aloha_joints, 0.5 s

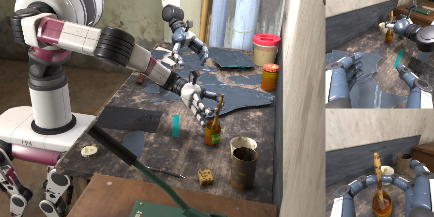R joints 113 19 52 95 13 91 38, 775 -186 142, 90 -40 -19, -41 -91 0, 6, tips 0 -14 128, 23 78 145, 0 9 130, -23 87 141. L joints 151 35 25 123 140 -14 -119, 625 97 186, 51 -64 -57, -78 -62 0, 79, tips 0 49 145, 23 -48 147, 0 -47 147, -23 -48 147. Torso joints 103. Camera 883 -1345 771, -22 85 -48, 97 26 1
[2.641, 0.612, 0.436, 2.138, 2.448, -0.251, -2.084, 0.63, 0.000, 0.049, 0.145, 0.023, -0.048, 0.147, 0.000, -0.047, 0.147, -0.023, -0.048, 0.147, 1.973, 0.333, 0.916, 1.659, 0.233, 1.588, 0.661, 0.04, 0.000, -0.014, 0.128, 0.023, 0.078, 0.145, 0.000, 0.009, 0.130, -0.023, 0.087, 0.141, 0.103]

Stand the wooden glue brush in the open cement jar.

[2.640, 0.613, 0.437, 2.138, 2.447, -0.250, -2.084, 0.63, 0.000, 0.050, 0.145, 0.023, -0.048, 0.147, 0.000, -0.048, 0.147, -0.023, -0.048, 0.147, 1.942, 0.321, 0.905, 1.635, 0.216, 1.585, 0.680, 0.06, 0.000, -0.016, 0.128, 0.023, 0.078, 0.145, 0.000, 0.011, 0.130, -0.023, 0.088, 0.141, 0.104]
